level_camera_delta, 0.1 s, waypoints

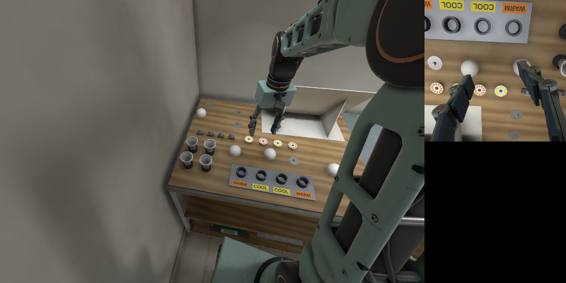R 185 452 437, 0 100 0, -99 0 -12, 70. Base. Camera 693, 0 77 64, 100 0 0

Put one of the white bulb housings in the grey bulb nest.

R452522513500475501500 B500500500
